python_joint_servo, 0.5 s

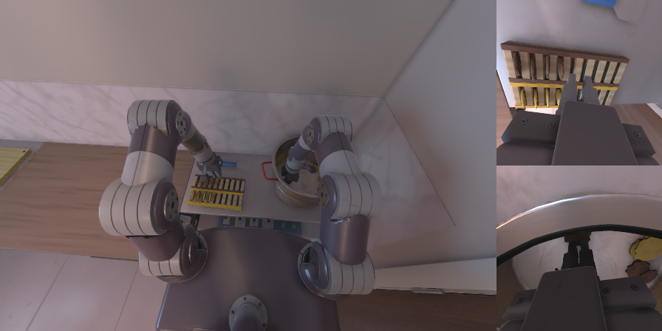R joints -5 46 30 85 0 19 -92, 457 -156 821, 0 0 -100, 99 11 0, 7. L joints 5 16 49 91 24 24 -30, 414 185 911, 4 -16 -99, -5 -99 16, 13. Torso joints 752. Base. Camera 13 7 1615, 55 5 -84, 9 -100 0
right.servo_j([-0.081, 0.802, 0.527, 1.483, 0.006, 0.327, -1.608])
right.gripper.move(0.007)
left.servo_j([0.095, 0.281, 0.847, 1.596, 0.421, 0.421, -0.530])
left.gripper.move(0.013)
torso.move(0.752)
base.move(0.000, 0.000, 0.000)

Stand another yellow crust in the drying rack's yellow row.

right.servo_j([-0.078, 0.763, 0.521, 1.508, 0.005, 0.350, -1.609])
right.gripper.move(0.044)
left.servo_j([0.052, 0.103, 0.888, 1.558, 0.865, 0.704, -0.867])
left.gripper.move(0.032)
